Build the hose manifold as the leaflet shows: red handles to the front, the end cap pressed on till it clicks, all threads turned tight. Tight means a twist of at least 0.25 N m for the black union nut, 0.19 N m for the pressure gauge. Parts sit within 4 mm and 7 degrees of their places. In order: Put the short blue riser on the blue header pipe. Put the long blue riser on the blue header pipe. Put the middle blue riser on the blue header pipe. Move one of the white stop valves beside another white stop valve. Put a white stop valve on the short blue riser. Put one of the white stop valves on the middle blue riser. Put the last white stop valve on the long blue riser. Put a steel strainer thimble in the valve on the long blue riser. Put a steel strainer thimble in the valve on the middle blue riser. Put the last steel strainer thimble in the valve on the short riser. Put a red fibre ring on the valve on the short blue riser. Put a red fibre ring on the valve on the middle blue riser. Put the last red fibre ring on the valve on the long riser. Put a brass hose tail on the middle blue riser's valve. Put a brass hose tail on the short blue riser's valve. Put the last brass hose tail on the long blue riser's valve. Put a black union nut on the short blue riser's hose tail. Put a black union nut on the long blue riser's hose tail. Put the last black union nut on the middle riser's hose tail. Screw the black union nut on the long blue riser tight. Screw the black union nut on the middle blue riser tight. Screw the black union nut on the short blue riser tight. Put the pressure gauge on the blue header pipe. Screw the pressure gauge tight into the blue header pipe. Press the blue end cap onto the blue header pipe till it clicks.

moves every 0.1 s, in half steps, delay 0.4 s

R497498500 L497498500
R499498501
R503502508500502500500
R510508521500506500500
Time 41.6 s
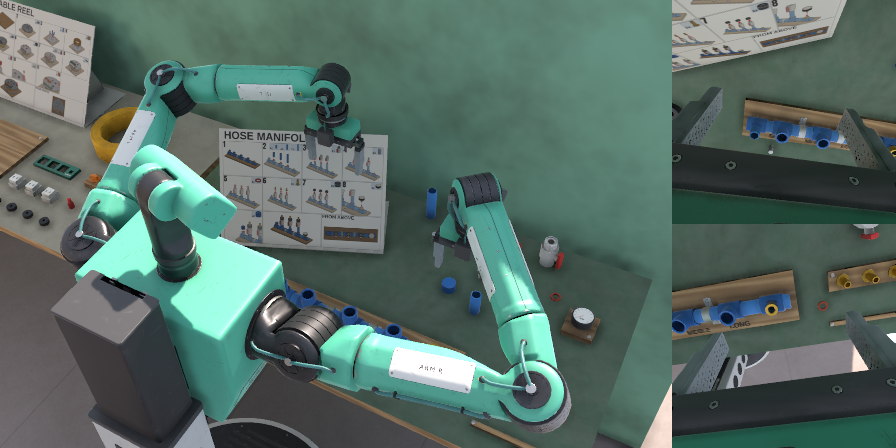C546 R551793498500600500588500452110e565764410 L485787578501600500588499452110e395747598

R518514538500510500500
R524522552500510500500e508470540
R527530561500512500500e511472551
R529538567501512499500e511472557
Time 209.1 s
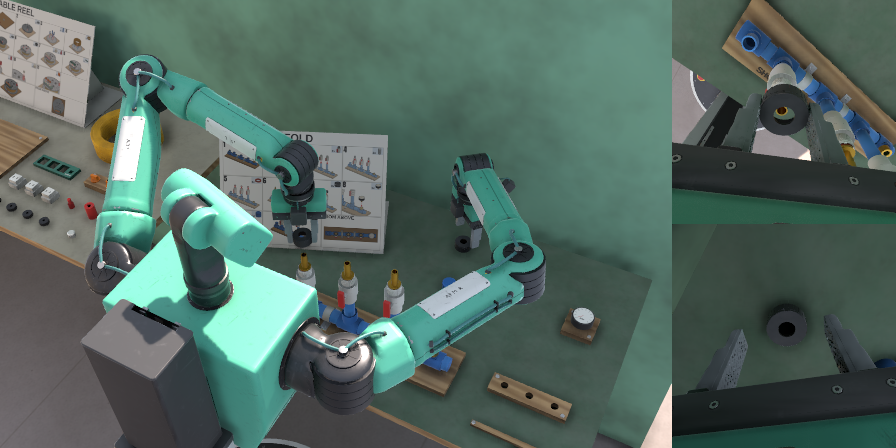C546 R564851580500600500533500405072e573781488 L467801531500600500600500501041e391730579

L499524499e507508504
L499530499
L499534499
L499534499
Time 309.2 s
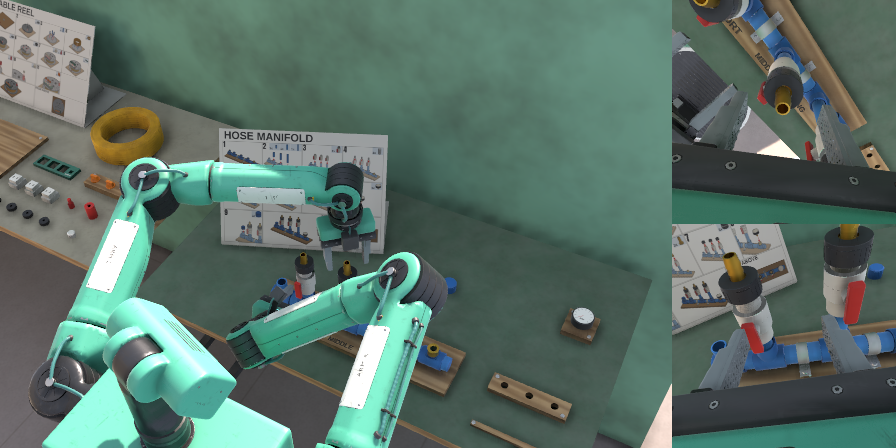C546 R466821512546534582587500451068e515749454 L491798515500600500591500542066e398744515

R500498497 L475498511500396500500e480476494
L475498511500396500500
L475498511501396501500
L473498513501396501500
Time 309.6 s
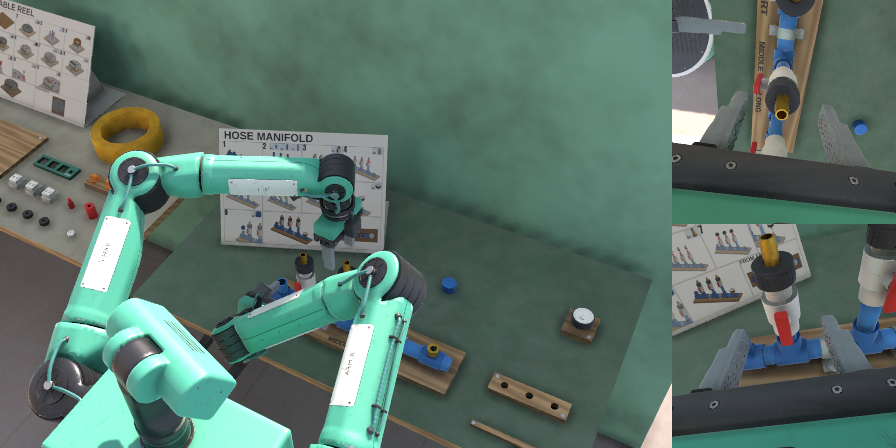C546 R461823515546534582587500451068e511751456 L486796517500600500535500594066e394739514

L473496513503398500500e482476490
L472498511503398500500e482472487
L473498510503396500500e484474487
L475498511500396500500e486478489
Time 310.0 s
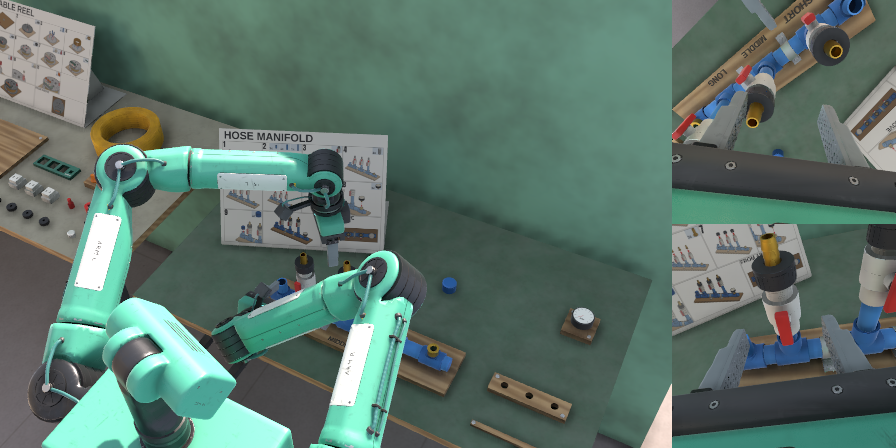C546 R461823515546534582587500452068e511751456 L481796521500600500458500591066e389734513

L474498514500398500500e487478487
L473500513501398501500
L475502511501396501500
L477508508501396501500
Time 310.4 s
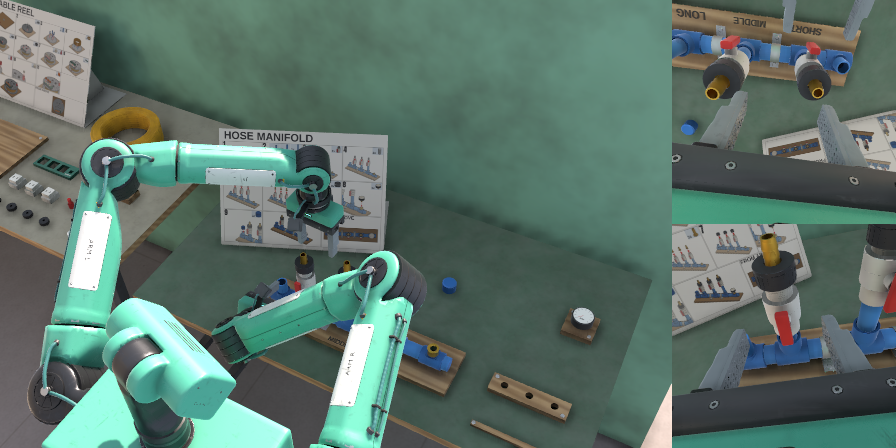C546 R461823515546534582587500452068e511751456 L475796524500600500406500535066e384727510

L483516506501398501500e497494497
L492522503503398500500e501504504
L496528501503396500500e503514511
L500522497500420500500e506514509
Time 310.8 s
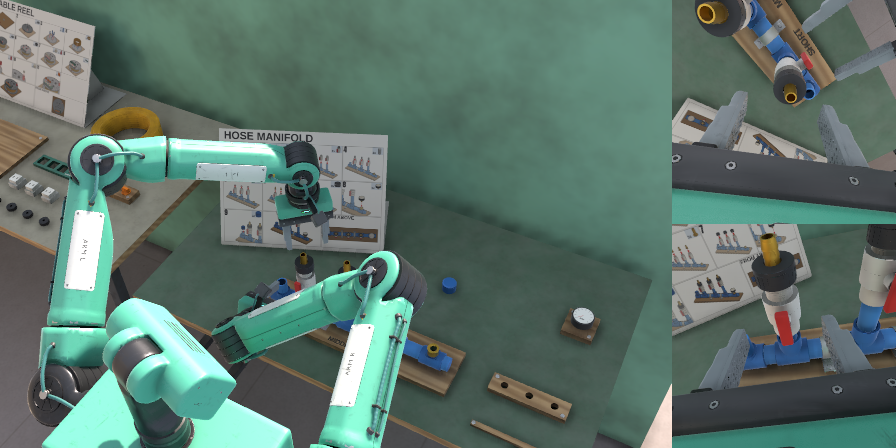C546 R461823515546534582587500452068e511751456 L469797527500600499409500459066e381722506

L500510497500462500500e507508504
hold
hold
L501498496500500500500
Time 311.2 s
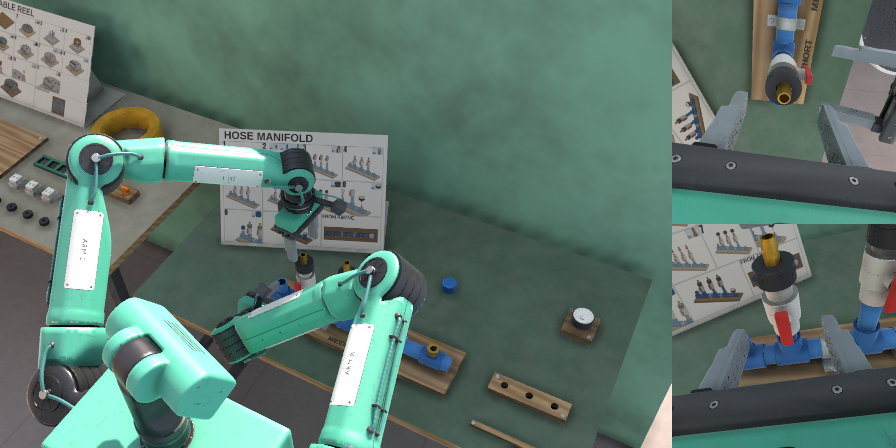C546 R461823515546534582587500452068e511751456 L468802528500600499457500410066e380723508

hold
hold
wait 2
R501498496
hold
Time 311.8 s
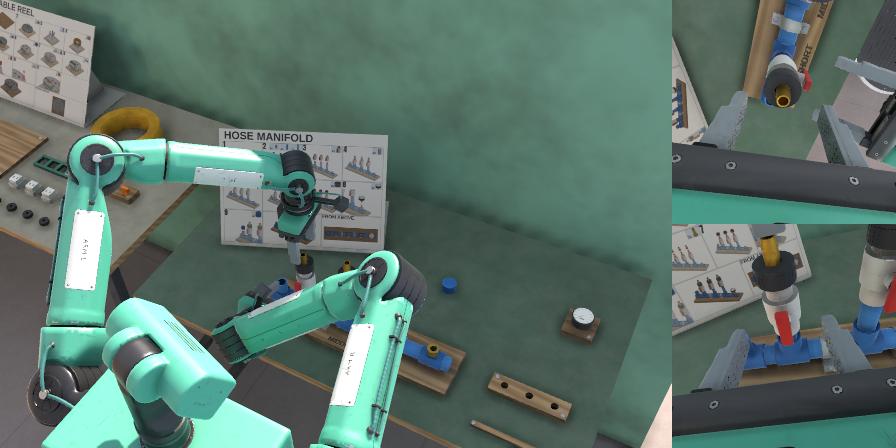C546 R461823515546534582587500452068e511751456 L468803528500600499462500408066e380723507

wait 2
R513506518 L500520497
R521514538 L500542497
R528520548 L499554499
R528518548 L500554497
R524514541 L500546497
R518510530 L501534496
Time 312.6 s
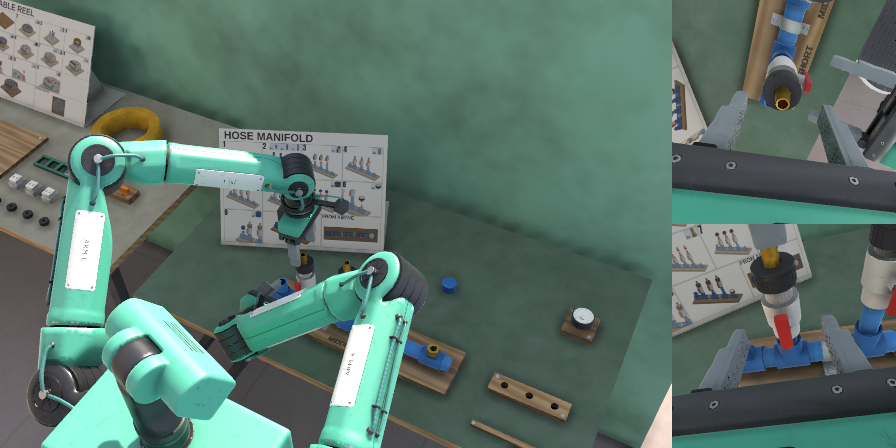C546 R463824519546534582587500451068e512752456 L468807528500600499462500408066e381725509

R511506514 L500516497
L500504497
R500498497
R500496497500498500460 L500498497500500500471
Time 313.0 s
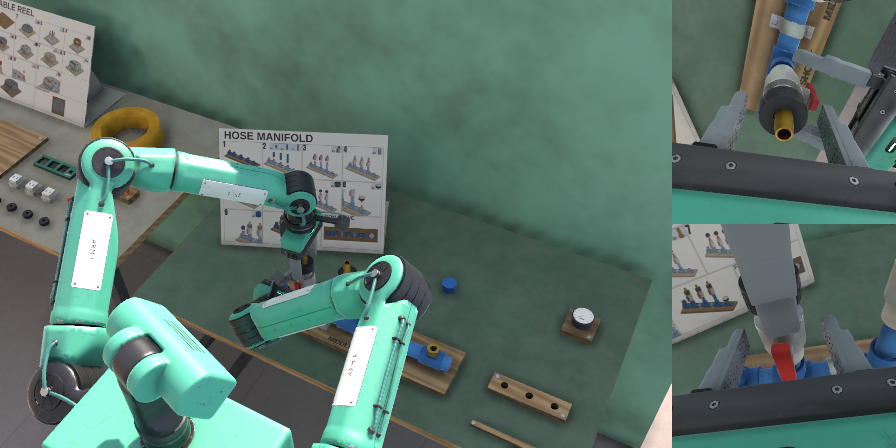C546 R468828529546534582587500451068e513755457 L468818528500600499462499408066e383729511

R500498497500500500460
R501498499500500500460
R500500497500500500490
R500500497500500500490
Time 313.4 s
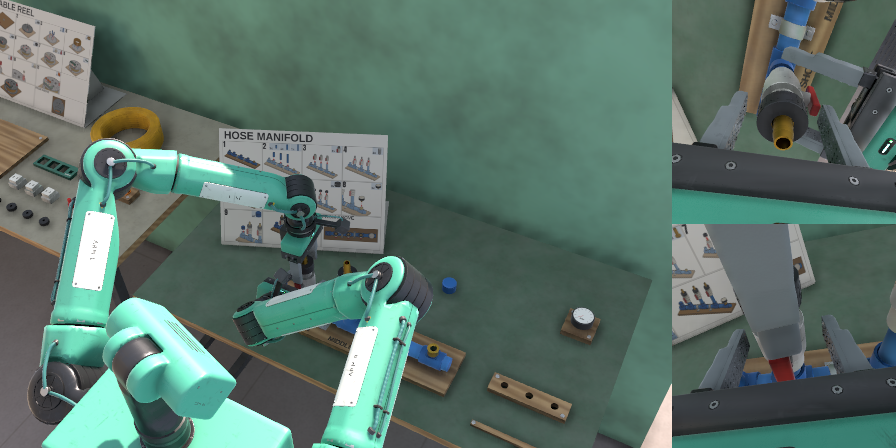C546 R469828529545534582588500452056e514755457 L468818528500600499462500408062e383729511

R500500497500500500490 L500498497500500500493
L500498497500500500504
hold
hold
hold
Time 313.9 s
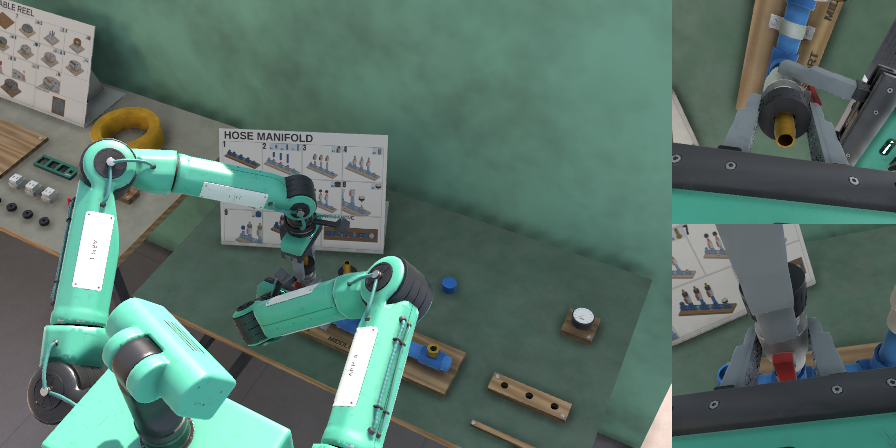C546 R469828529546534582588500452042e513755457 L468818528500600499462500408041e383729511

hold
L501498496500546500500
L501498496500592500500
L501498499500606500500
R501500499 L501498496499608499500
L501498496499608499500e493530516
L501498496499610499500
L501498496499608499500
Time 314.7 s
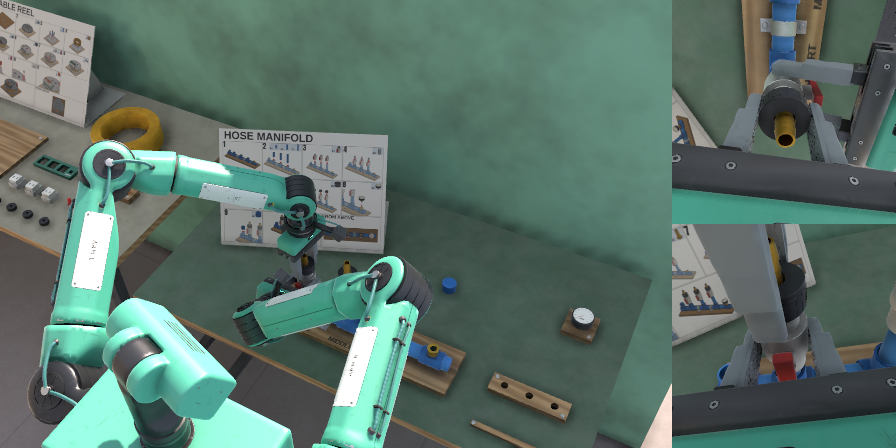C546 R469828529546533582587500452042e513755457 L468818528500600500426500433041e381734514

L501498496499608499500
L501498496499608499500e497526511
L501498496499610499500
R503500497500500503500 L501500496497608497500
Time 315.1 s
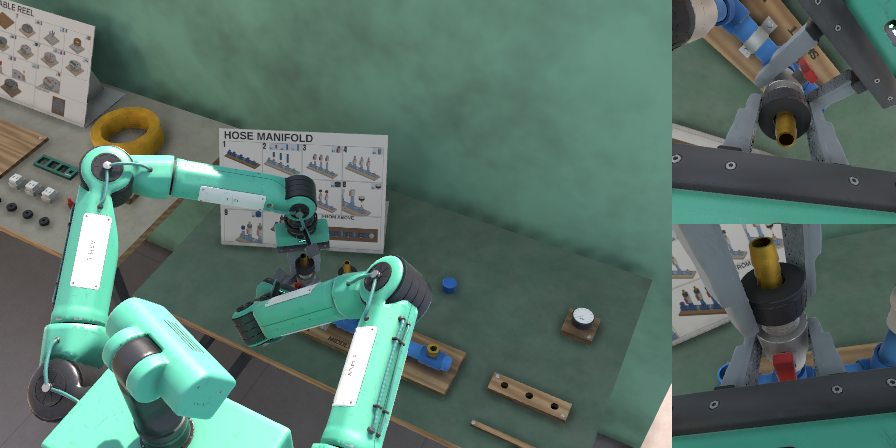C546 R469828529546533582588499452042e513755457 L468819528499600500400499508041e379740517

L500500497496608499500
L500500497496610499500e497524508
L503498497497610500500
L501498496497606500500
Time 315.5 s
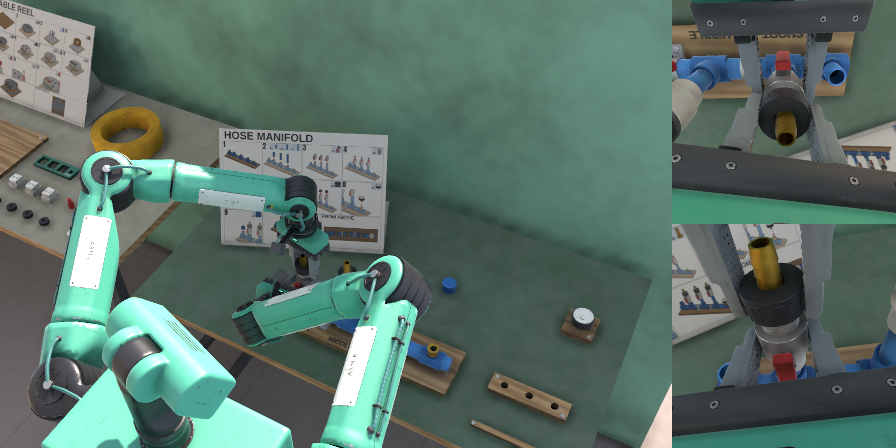C546 R469828529546534582588499452042e513755457 L468819528499600501438499578041e378745519

L500500497496608499500
L500500497496608499500e496524507
L500500497497608500500
L500498497499610501500
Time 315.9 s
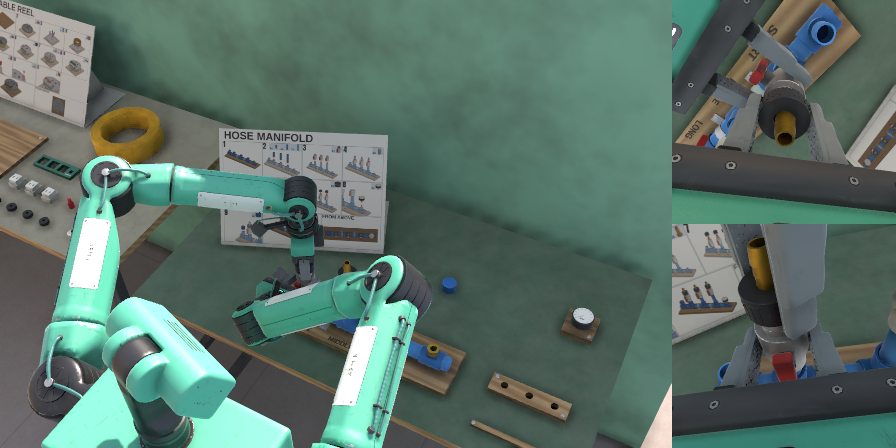C546 R469828529545534582588500452041e514755457 L468819528499600501515499599041e377749520

L501500499499608501500
L501500499497610500500e501516504
L501500499497608500500
L501500499500608500500
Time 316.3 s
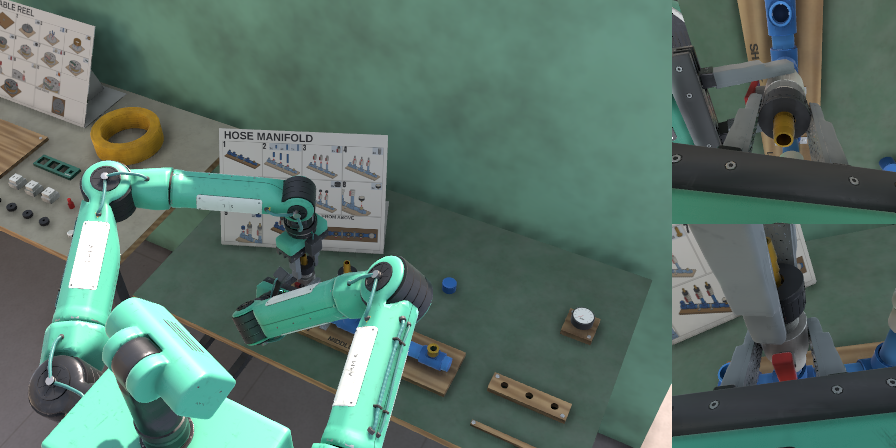C546 R469828529545534582588500452041e514755457 L468819528500600501582499557041e376754522

L501500499499608499500
L504500499499608499500e500516503
L504500499499600499500
L504498499499564499500
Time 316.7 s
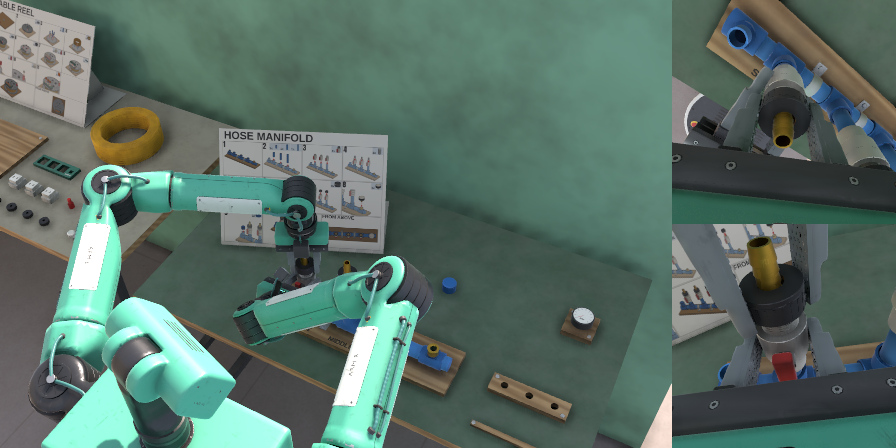C546 R469828529545534582588500452041e514755457 L467819528500600500598500479041e375757523

hold
hold
L504498496500500497500
hold
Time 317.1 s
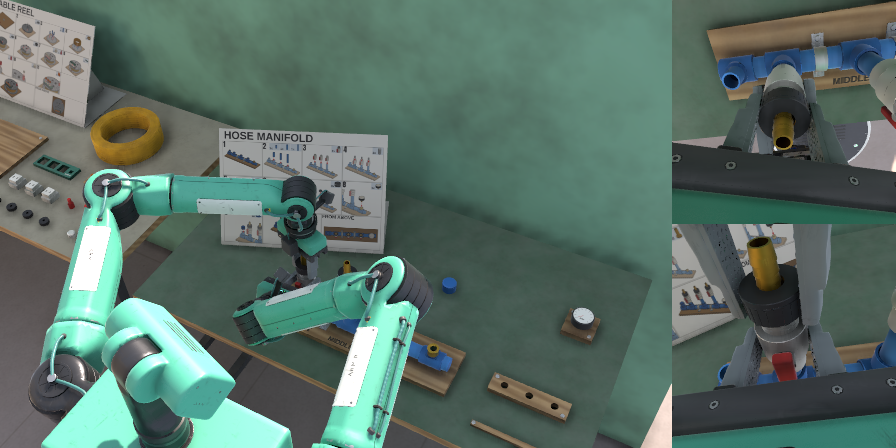C546 R469828529545534582588500452041e514755456 L467819528499600500557501418041e375760523

L504498496499500499515
hold
hold
hold
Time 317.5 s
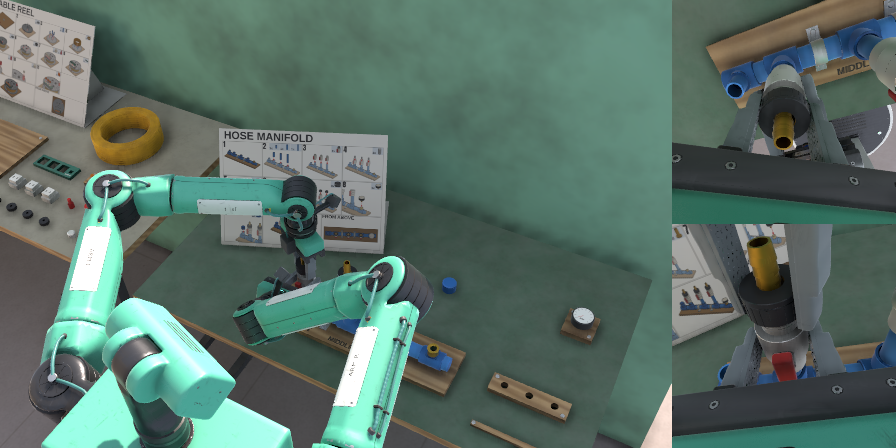C546 R469828529545534582588500452041e514755456 L467819528499600500553501415041e375760523

L500498497501492499500
L500498497501454499500
L501498499500414500500e504492499
L501498499500396500500
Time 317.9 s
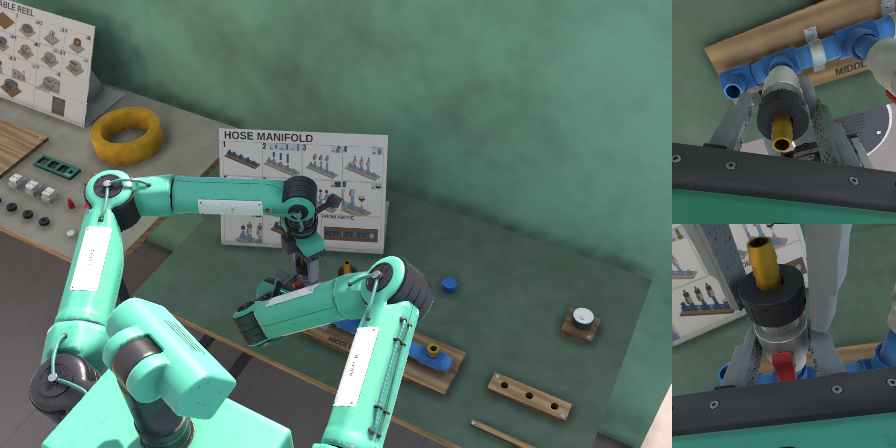C546 R469828529545534583588501452041e514755457 L468819528500600500553500415056e375760523

L500498497503392500500e506486497
L500498497501392501500
L501496496500392500500e507484496
L500498497501392499500
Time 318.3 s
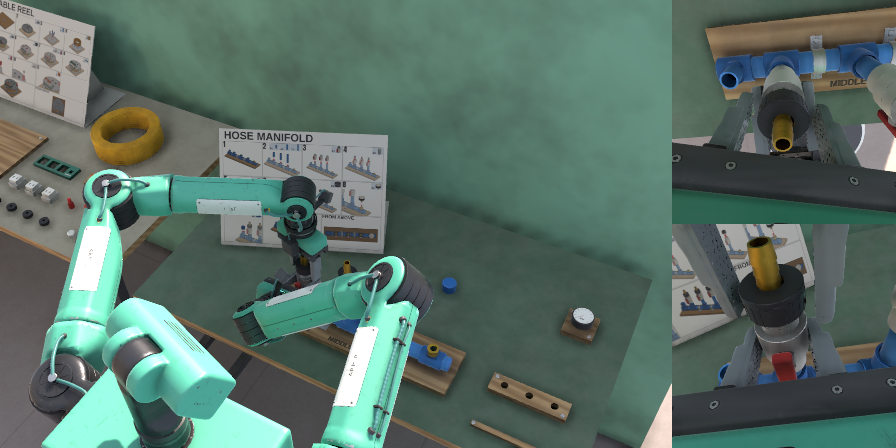C546 R469828529545534583588500452041e514755457 L468819528500600500584499445056e375758523

L500496497503392500500
L500498497501394501500
L503496497501394501500e509482494
L501498499501392499500
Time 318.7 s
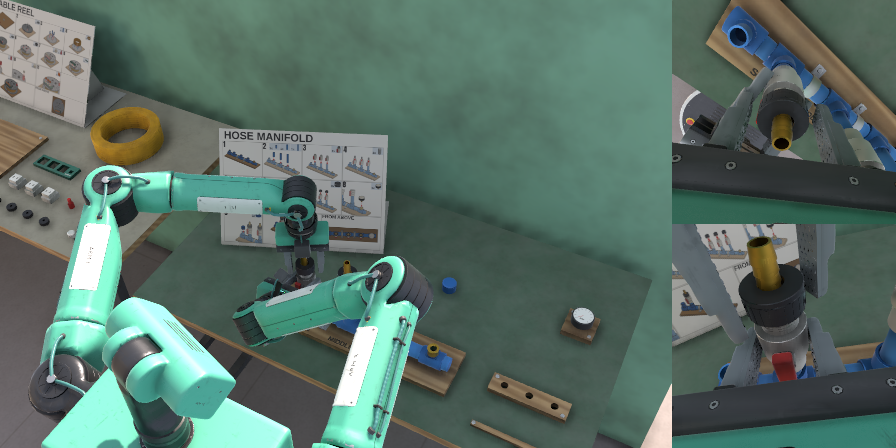C546 R469828529545534583588500452041e514755457 L468819528500600500597500523056e375755522

L500498497501392499500
L500498497501392501500e509482494
L500496497501392501500
L501496499503392500500
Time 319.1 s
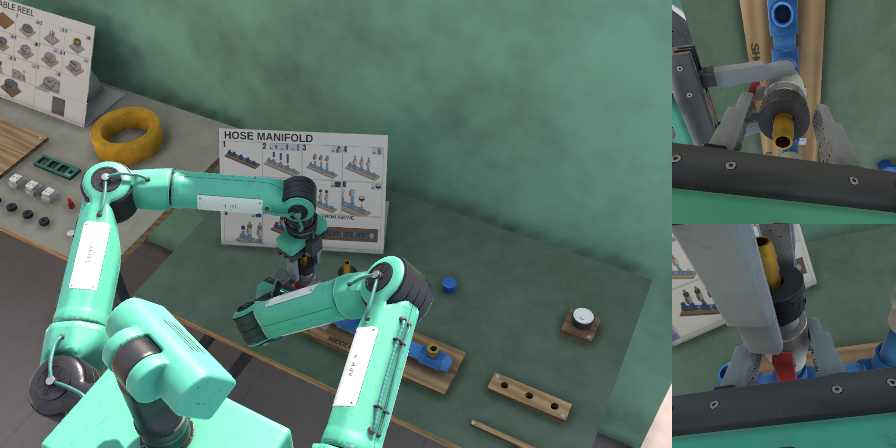C546 R469828529545534583588500452041e514755457 L468819528500600500551500586056e376751521

L500498497501392499500e507480493
L500498497500392500500
L501496496501394501500
L501498496501394501500
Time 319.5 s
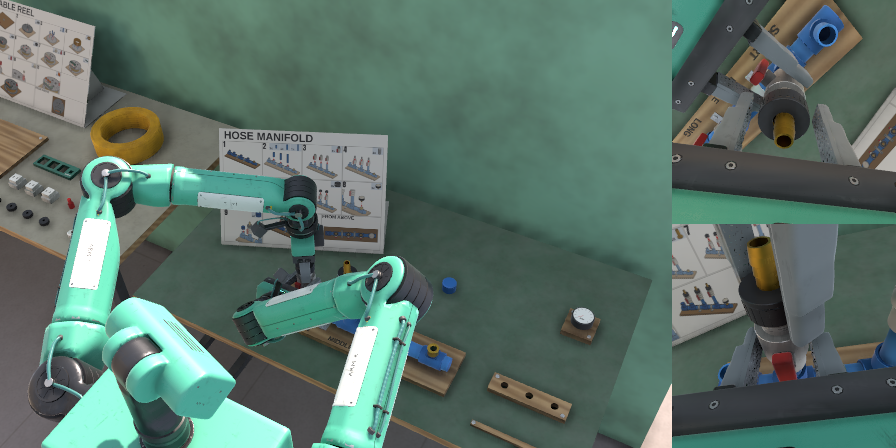C546 R469828529545534583588500452041e514755457 L468819528500600500472500596056e377747520

L500498497503392500500e511476489
L500498500503392500500
L501496499501392501500
L501496496500394500500e516474487
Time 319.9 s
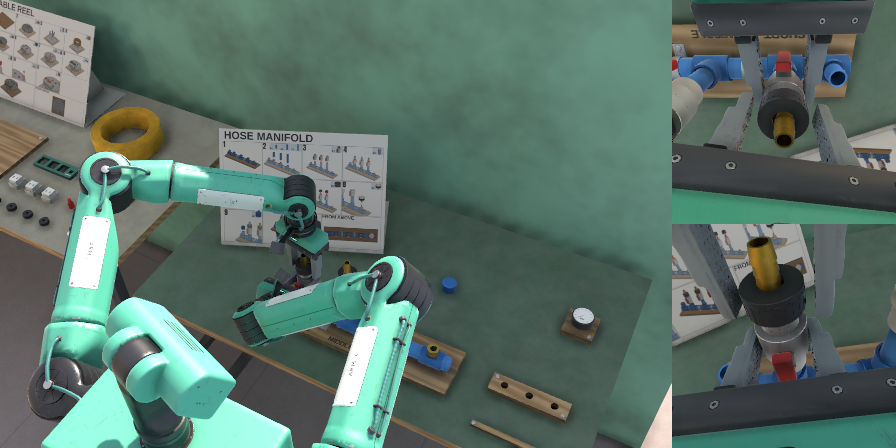C546 R469828529545534583588500452041e514755457 L468819528500600500411500546056e378742518

L501498496501394499500
L500498497501394501500
L500498497501400501500
L501496499501438501500
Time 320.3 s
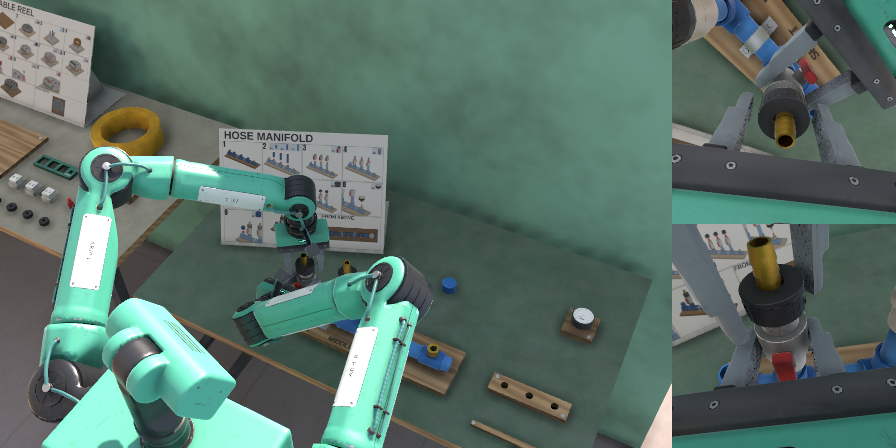C546 R469828529545534583588500452041e514755457 L468819528500600499406499467056e380736515

L500498497500478500500
hold
L500498497500502500481
hold
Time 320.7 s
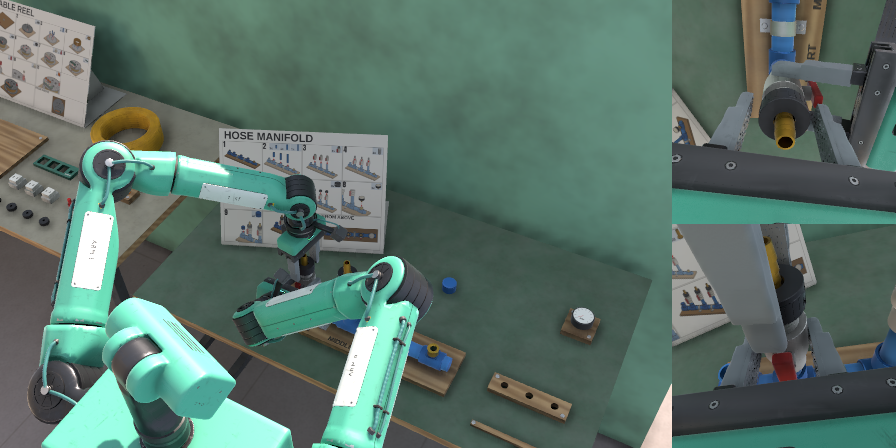C546 R469828529545534583588500452041e514755457 L468818528500600500453500412056e382731512

hold
hold
L501498499500506500500
L501498499500544500493
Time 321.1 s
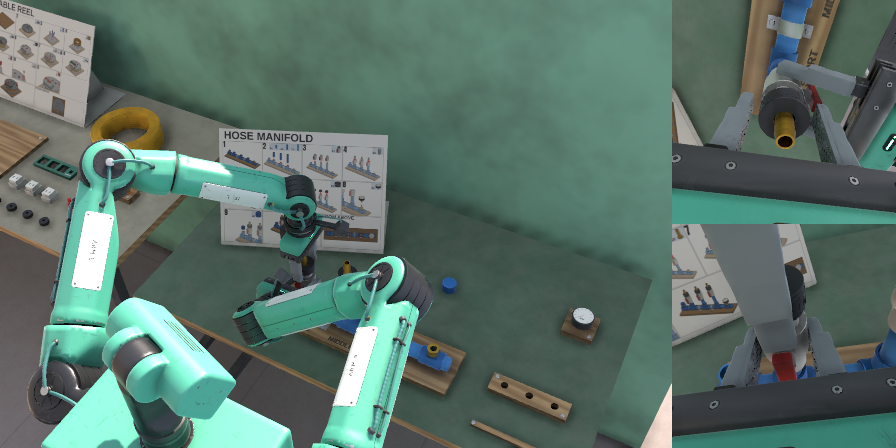C546 R469828529545534583588500452041e514755457 L468818528500600499456500410042e382731512

L500498497500586500504
L500498497499604499500
L500498497499606499500e493530516
L503498497499606499500
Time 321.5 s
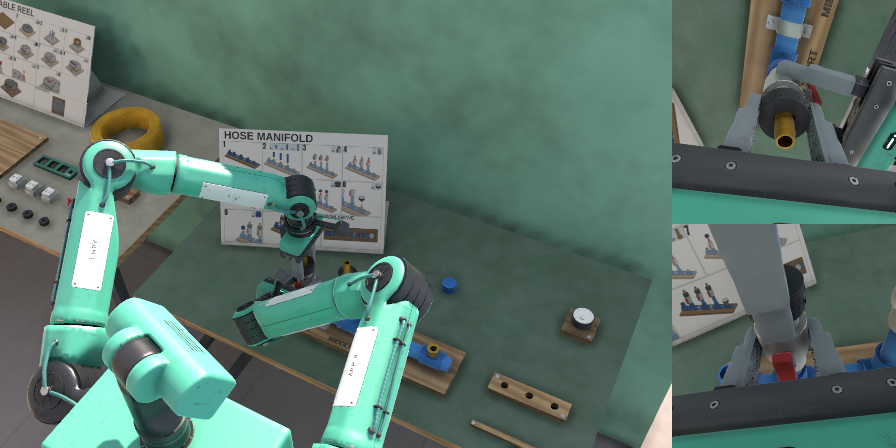C546 R469828529545534582588500452041e514755457 L468818528500600499451499413042e382732513

R503500497 L503498497499608499500
L501498496499610499500
L501498496499606499500e494526511
L501498496499608499500
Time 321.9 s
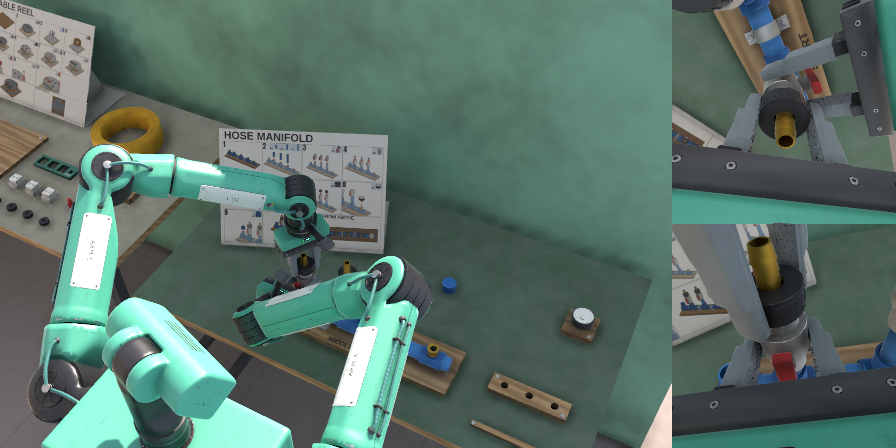C546 R469828529545534582588500452041e513755457 L468818528500600500404499472041e380738516

L501498496499608499500
L501498496497608497500e496526510
L501498496496608499500
L501498496497606500500
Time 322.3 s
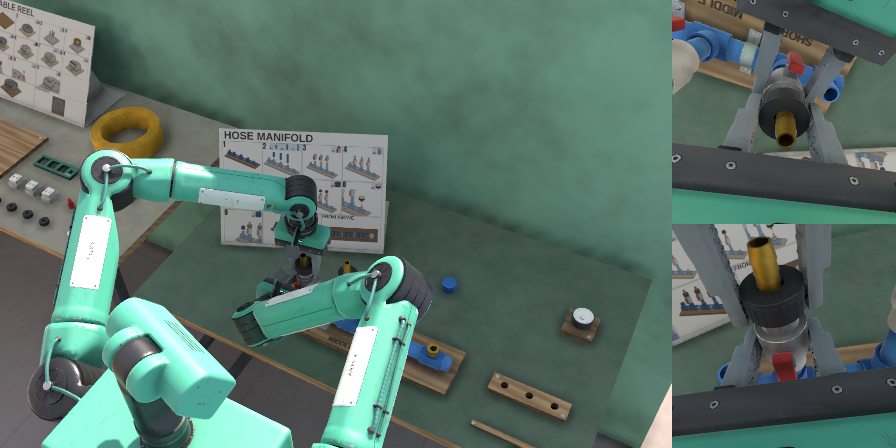C546 R469828529545534583588500452041e513755457 L468819528499600500414499550041e378743518

L501498496497608500500
L501498496496608499500e496522507
L500498497496608499500
L500498497497608500500
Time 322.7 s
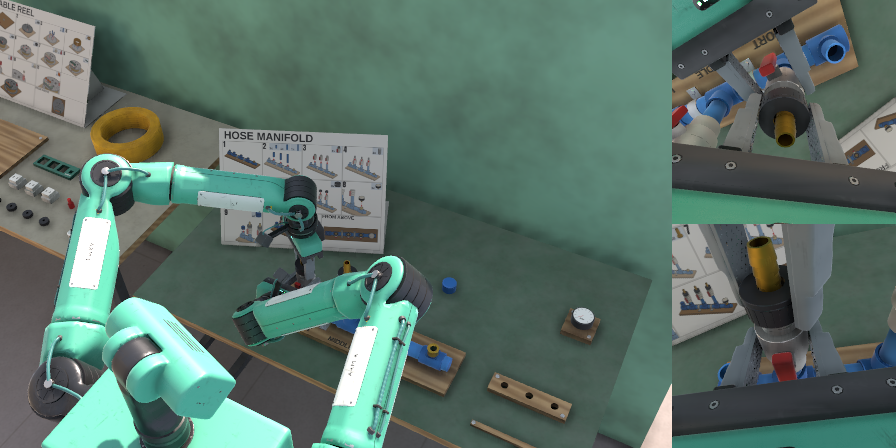C546 R469828529545534582588500452041e513755457 L468819528499600501477499597041e377748520

L500498497499606501500
L501498496499608501500e504516504
L501498496497608500500
L503498497497608500500
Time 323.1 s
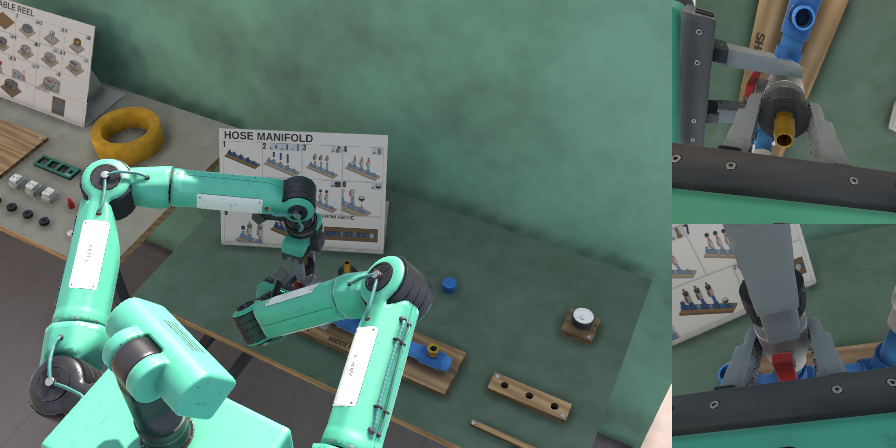C546 R469828529545534582588500452041e514755457 L468819528500600501555499584041e376752521

L501498499497606500500
L501498499499608499500e500512503
L503498497499608499500
L503498497499606499500
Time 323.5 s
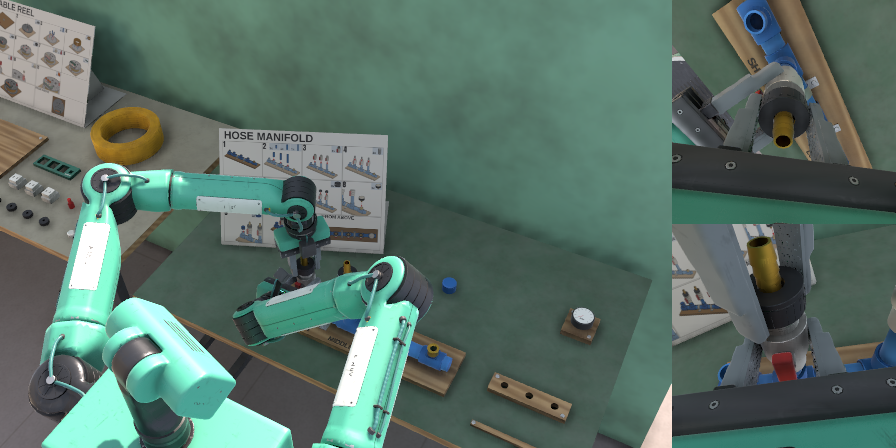C546 R469828529545534582588500452041e514755457 L468819528500600500598500518041e375756522

L503498497499600499500
L503498497499564499500
L503498497499522499500
hold
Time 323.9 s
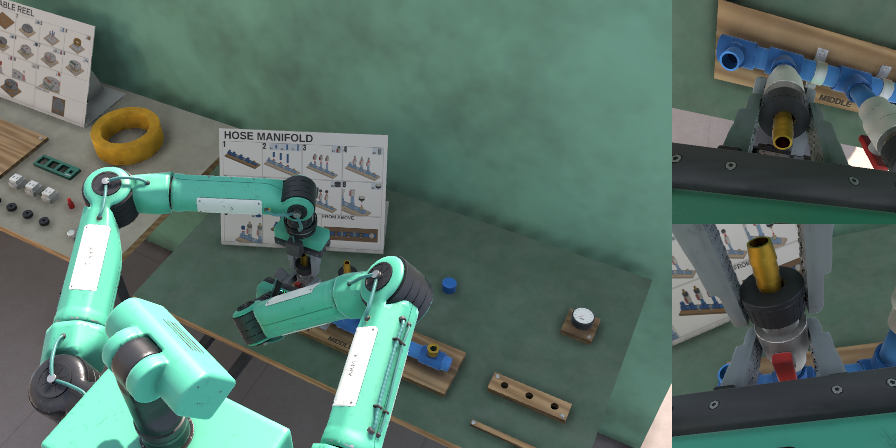C546 R469828529545534582588500452041e514755457 L467819528500600500581500442041e375759523

hold
L503498497499500499515
hold
L501498496
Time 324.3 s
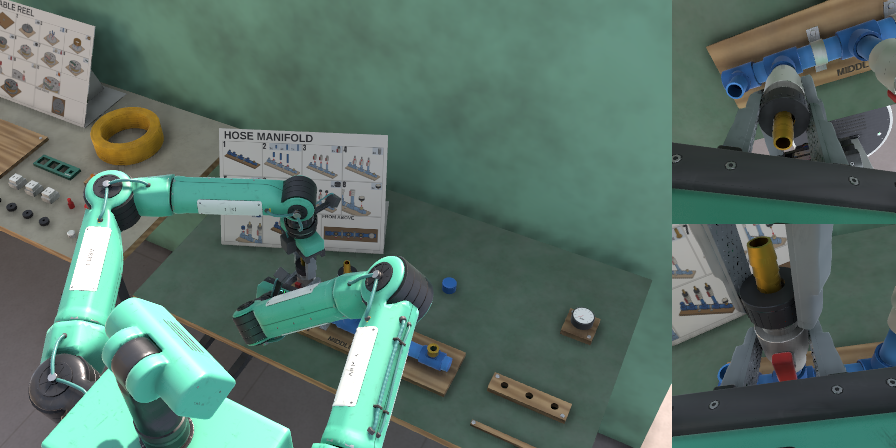C546 R469828529545534582588500452041e514755457 L467819528499600500553501415041e375760523

hold
L500498497500492500500
L500498497501454499500
L501498499501414499500e503488497
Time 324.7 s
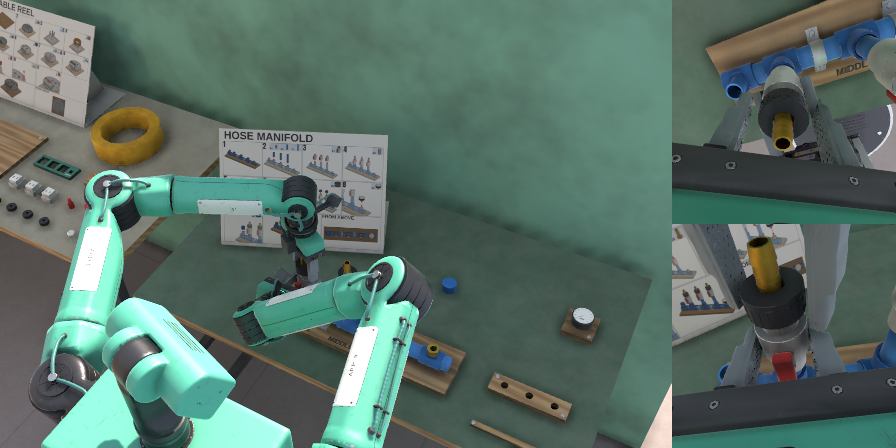C546 R469828529545534583588500452041e514755457 L468819528500600500553500415056e375760523

L501498499500396500500
L501496496501394501500
L500498497501394501500e506486497
L500498497501394499500
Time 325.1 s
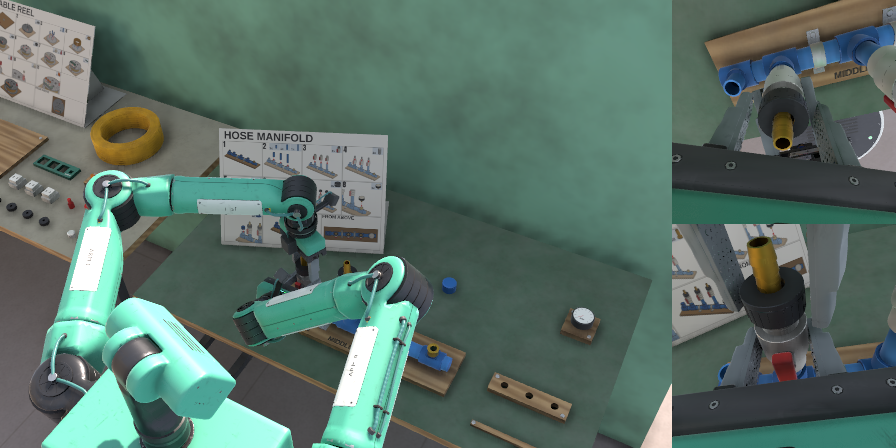C546 R469828529545534583588500452041e514755457 L468819528500600500571500430056e375759523

L501498499501392499500
L500498497501392501500e507486496
L501498496501392501500
L503498497503392500500
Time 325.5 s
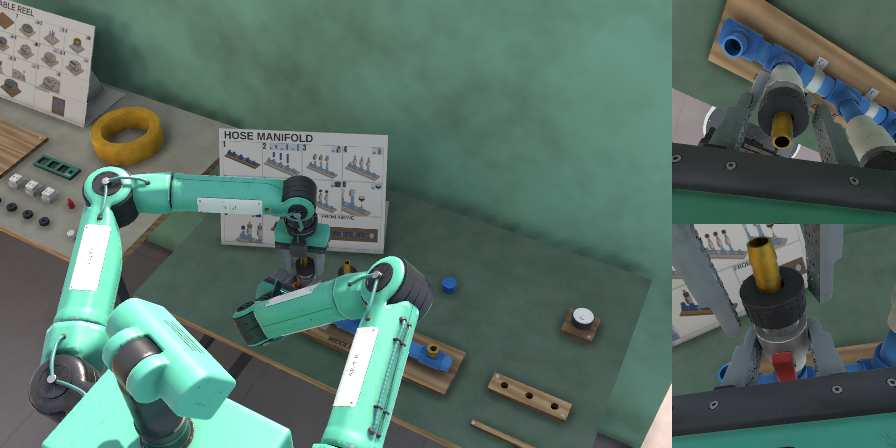C546 R469828529545534583588500452041e514755457 L468819528500600500600500502056e375756522

L501498499503394500500e506482494
L500498497501392499500
L500496497501392499500
L500498497501392501500e509482494
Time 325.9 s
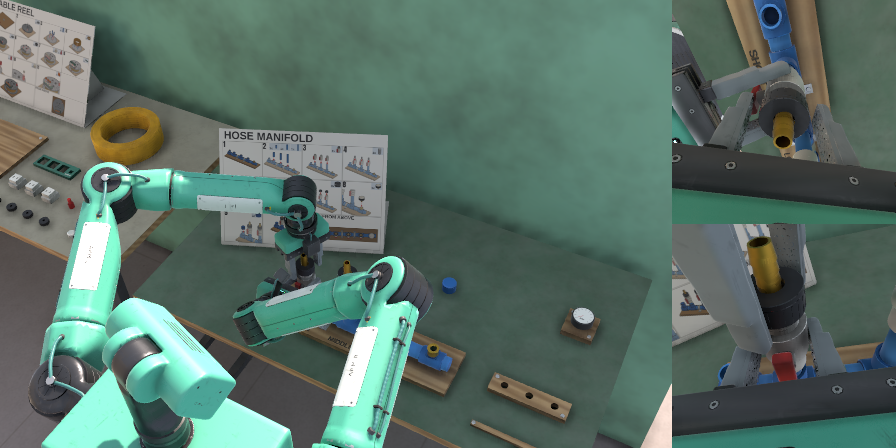C546 R469828529545534583588500452041e514755457 L468819528500600500567500574056e376753521

L500498497501394501500
L501496499501392499500
L500498497501394499500e507482493
L500498497501392501500
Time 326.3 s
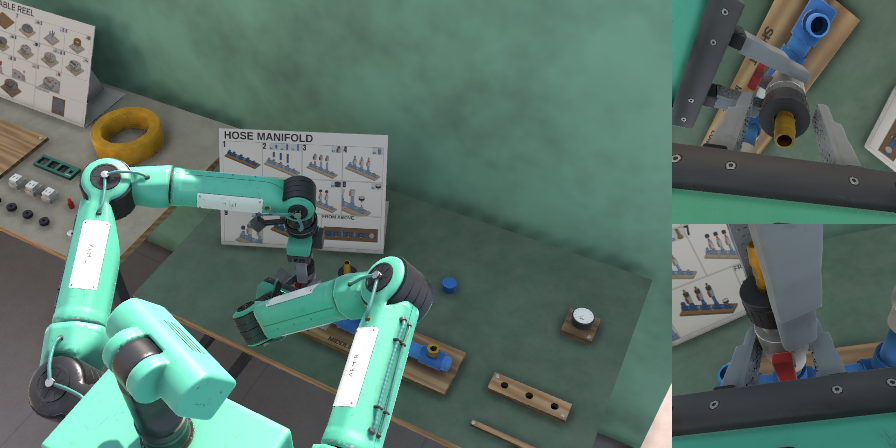C546 R469828529545534583588500452041e514755457 L468819528500600500492500600056e377748520

L500498497501392501500
L501498499501394501500e511480492
L501496499501394501500
L501496496503392500500
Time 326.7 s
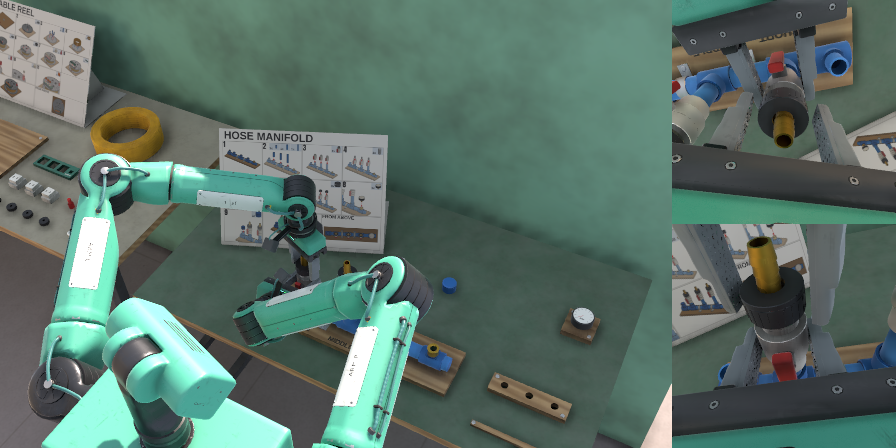C546 R469828529545534583588500452041e514755457 L468819528500600500422500563056e378743518

L501498496503392500500e513474487
L500498497500392500500
L501498499500392500500
L501498499503400500500e516474484
